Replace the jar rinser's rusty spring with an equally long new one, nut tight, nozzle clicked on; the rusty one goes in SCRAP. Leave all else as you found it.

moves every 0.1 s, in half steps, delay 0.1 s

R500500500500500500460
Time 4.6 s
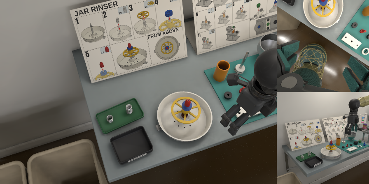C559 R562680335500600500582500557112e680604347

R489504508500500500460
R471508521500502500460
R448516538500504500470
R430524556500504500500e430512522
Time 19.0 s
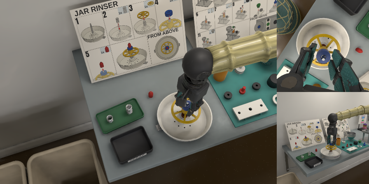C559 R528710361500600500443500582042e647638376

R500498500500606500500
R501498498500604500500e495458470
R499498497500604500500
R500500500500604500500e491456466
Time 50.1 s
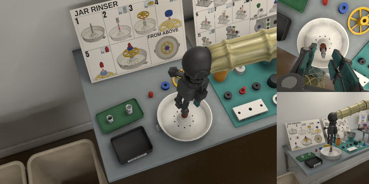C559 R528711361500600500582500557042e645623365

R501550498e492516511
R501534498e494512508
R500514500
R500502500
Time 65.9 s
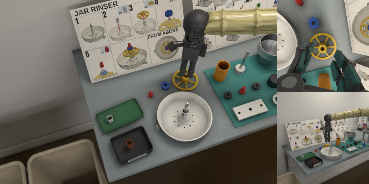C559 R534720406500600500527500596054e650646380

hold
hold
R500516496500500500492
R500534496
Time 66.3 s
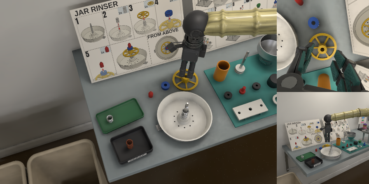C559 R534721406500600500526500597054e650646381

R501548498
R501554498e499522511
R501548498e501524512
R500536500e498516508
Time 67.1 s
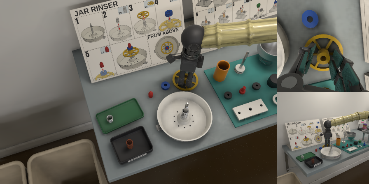C559 R534736405500600500526500597046e649652383

R500498500502500501460
R500498500500500500460
R501500498500500500460
R499500497500500500473
R500498500
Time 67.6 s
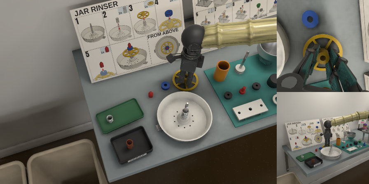C559 R534735405500600500526500597027e649652383

R500488500
R500472500
R498450499e504482493
R499434497501498498500e505478491
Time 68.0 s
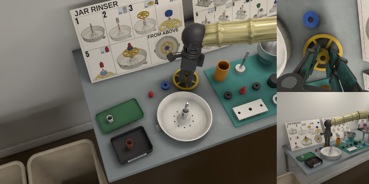C559 R534732405500600500526500597027e650650383

R499422493501486498500e506474488
R497420485500472500500e506474488
R495424470500466500500e504476488
R494436459500466500500e504478488
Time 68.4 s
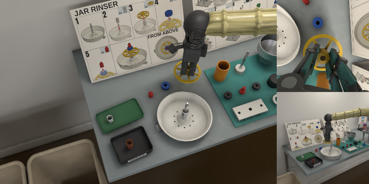C559 R534716404500600501515500599027e651645380

R491448443498466499500e499478488
R488458428498466499500e497480489
R486464418500466500500e497480489
R487470412500466500500e494482490
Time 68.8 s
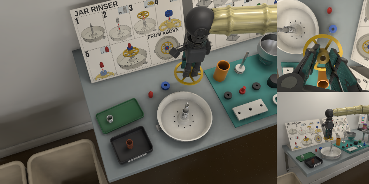C559 R532704391499600500489500599026e652640378

R486472409498466499500e490484488
R485476411498466499500e488486489
R486482418500466500500e486490493
R489492431500468500500
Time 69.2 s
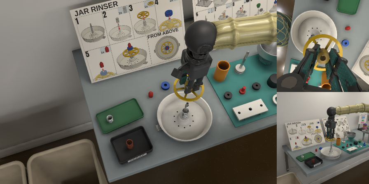C559 R530698372500600501463499593026e650636375

R494512456498476499500
R497522480498484499500
R500518496
R500506500499498502500
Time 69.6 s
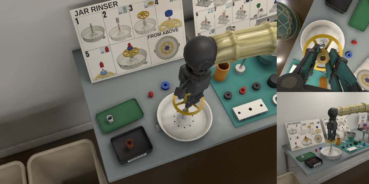C559 R528699361500600501446499584027e648636375

hold
hold
R500516500
R500532500e495516509
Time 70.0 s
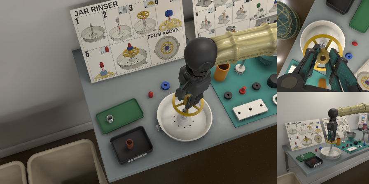C559 R528700361499600500445499584027e648636375

R500540500e496520512
R500542500e495518509
R499544497e495516509
R499542497e495516509
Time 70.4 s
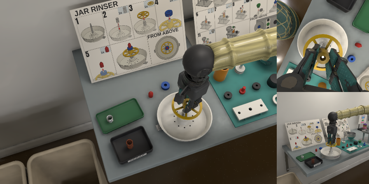C559 R528709361499600500445500584027e647640377

R498534499
R501524498
R501510498
hold
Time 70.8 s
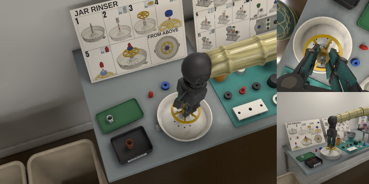C559 R528716361499600500445499584027e647642378

hold
R500500500500500500500
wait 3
R498500499500500500519
hold
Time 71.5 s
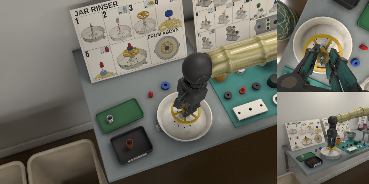C559 R528716361499600500445499584026e647642378

hold
hold
R500494500
R500482500501500498500
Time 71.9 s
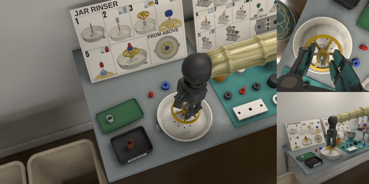C559 R528716361499600500445499584046e647642378

R501462498
R499438497e504478488
R498428504500494500512e503482490
R493442517500480500500
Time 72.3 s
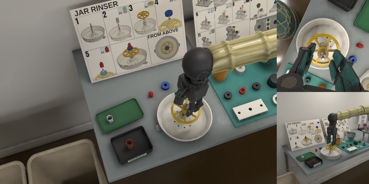C559 R528708361499600500445499584046e647639377

R487472534500470500500
R478504556500468500500
R473524569501466498500e475540518
R471532573501466498500e472546519
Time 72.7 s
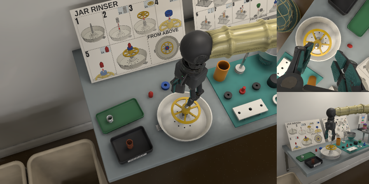C559 R525701369499600500430499571058e646640377

R470532575500466500500e471542516
R473530574500466500500e470538514
R473534569502466501500e471538512
R474542563502466501500e474538511
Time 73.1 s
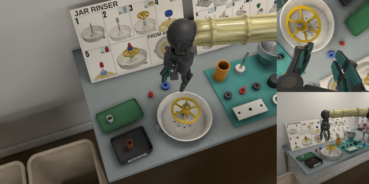C559 R519707385500600499414500550058e639649380

R479548552502466501500e477538510
R485556537502466501500e483538511
R492558525502470501500e492536511
R496548512502478501500e497526510
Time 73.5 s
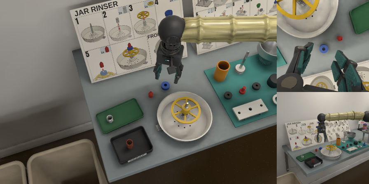C559 R514718396500600499403500526058e633658383

R498532504502486501500e499518506
R500514500
hold
hold
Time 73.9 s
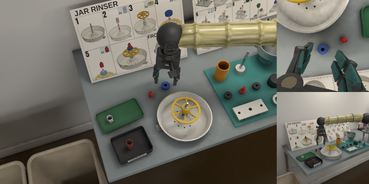C559 R513725398500600500401500514058e633662384

hold
R498522499500500500492
R499546497
R499558497e498526508
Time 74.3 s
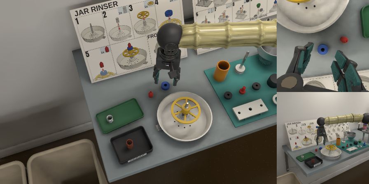C559 R513727398499600500401499515053e633663384

R499550497e498526508
R500528500e500516504
R500508500
hold
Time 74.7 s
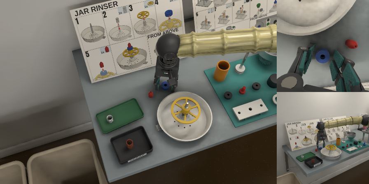C559 R513737398500600500401500515050e632667386

hold
R498500499500500500476
hold
hold
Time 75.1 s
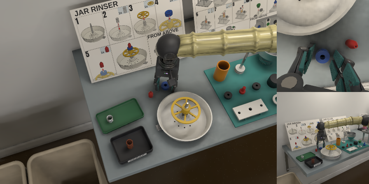C559 R513737398499600500401499515045e632668386

hold
R501498498
R500486500
R500470500500500500494
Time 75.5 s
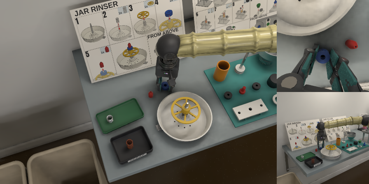C559 R513737398499600500401500515030e632668386

R500450500
R501436498500496500500e504474493
R501428494500484500500e501476494
R503430490501472498500e502476492
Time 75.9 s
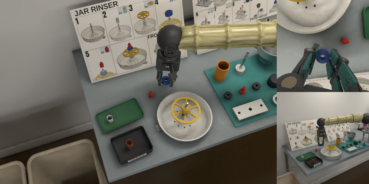C559 R513725398499600500401499512030e633663384

R507436483501466498500e505478494
R508442475500464500500
R513452466498464499500
R516456456498466499500
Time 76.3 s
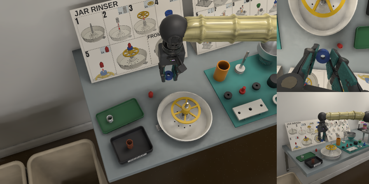C559 R515711393499600500401499485030e635658383

R521462448500466500500e523486499
R524468440500464500500e525490500
R524472436498464499500e523488499
R524474433498466499500e521488499
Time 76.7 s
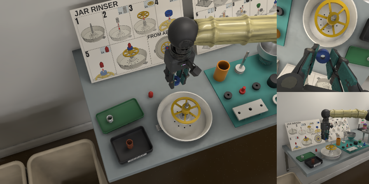C559 R520704381499600500409499459030e640654383

R524476432498466499500e521490499
R525478434498466499500e519492499
R523488440498466499500e513498500
R517500450498466499500e510502503
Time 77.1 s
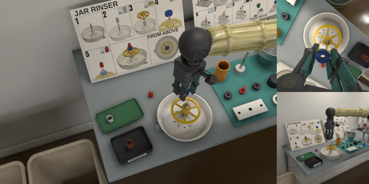C559 R526699367499600500423499436030e645651382

R511514470498474499500e506510505
R505520487500484500500e502512505
R502516496500492500500e500510504
hold
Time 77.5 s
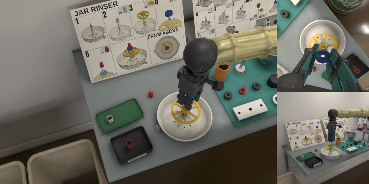C559 R528702361500600500435500424030e646653383

hold
hold
R498512499
R498522499
R500526500
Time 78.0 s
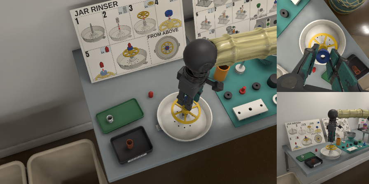C559 R528703361500600500435499424030e646654384

R500524500
R500522500
R500520500
hold
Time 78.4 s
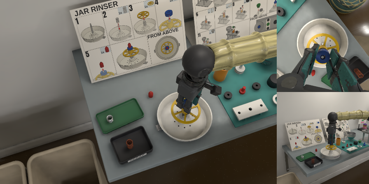C559 R528708361500600500435500424030e646656385

R498504499
hold
hold
R498504499500512500500e499506502
R498504499500530500500
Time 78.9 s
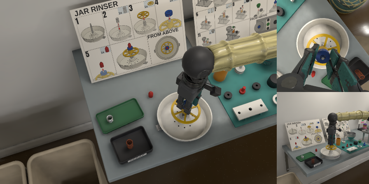C559 R528709361500600500434500425030e646656385

R498504499500550500500
R498504499500568500500e501482494
R498504499500586500500
R498504499500598500500e502472488
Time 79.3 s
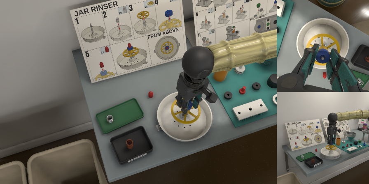C559 R528709361500600500409500459030e647653384

R498504499500602500500
R498504499499604502500e503470486
R498504499500602500500
R498504499500602500500e500466482
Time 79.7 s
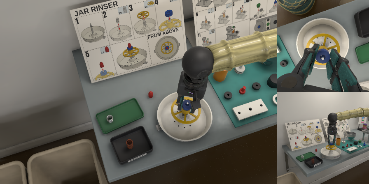C559 R528710361500600500407500536030e647646380

R498504499502602501500
R498504499500602500500e499464479
R498504499500604500500
R498504499502608501500e497460476
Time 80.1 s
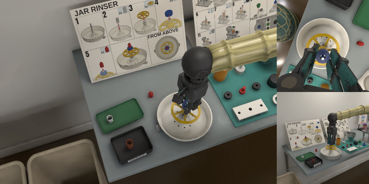C559 R528710361500600500459500591030e647638376

R498502499502608501500
R499502497500608500500e493456469
R499502497500608500500
R499502497500608500500e492454464
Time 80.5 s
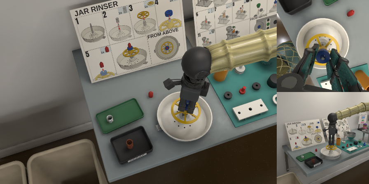C559 R528710361500600500540500592030e646629370

R499502497500608500500
R499502497500606500500e487454460
R499502497502606501500
R499502497500606500500e482452452
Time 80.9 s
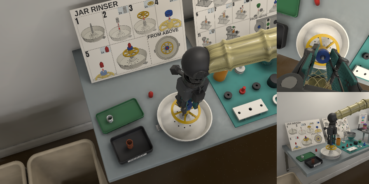C559 R528710362500600500595500533030e643618361

R499502497500608500500e479454450
R499502497500608500500
R499502497500600500500e474456441
R499502497502592501500e476462447
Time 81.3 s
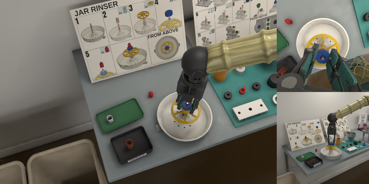C559 R528710362500600499588499453030e639607349

R499502497500564500500
R499502497500526500500
hold
R499500497500500500500
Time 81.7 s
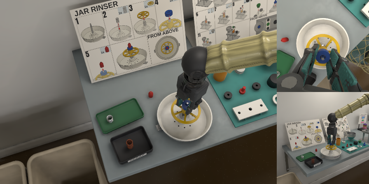C559 R528710362500600500564500423030e635602341

R500500500
hold
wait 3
R499500497500490500511
R499500497500476500500
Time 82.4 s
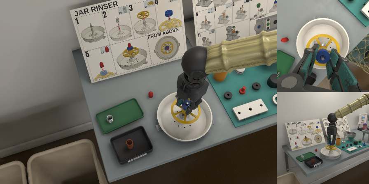C559 R528710362500600499564499423030e635602341

R499502497500452500500e512520529
R500500500500428500500e520532544
R500502500500410500500e524540553
R500500500500400500500e524546558
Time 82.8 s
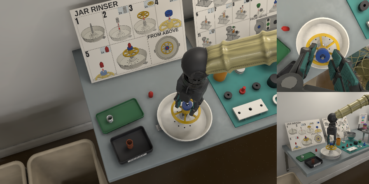C559 R528710361500600500587499451041e638606347

R500500500500394500500e522550557
R500500500500392500500e521550551
R498500499500394500500e516550547
R498500499501394498500e513550545
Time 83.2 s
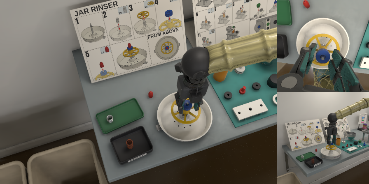C559 R528710361500600500596500529041e643616359

R500500500501392498500
R500502500500392500500e512548538
R500500500500394500500
R500500500500394500500e507546533
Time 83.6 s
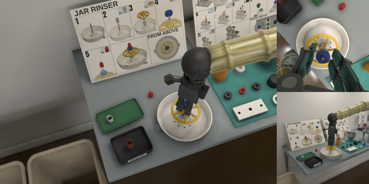C559 R528710361500600500544500590041e646627369

R498500499500392500500
R498502499500392500500e503546529
R499500497500394500500
R500500500500398500500e501542523
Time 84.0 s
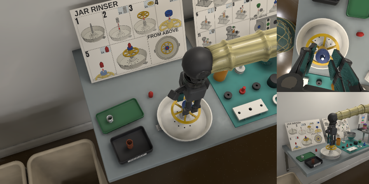C559 R528710361500600500463500593041e647637375

R501500498501398498500
R500500500501398498500e499538520
R498498499500396500500
R500502500500398500500e500538518
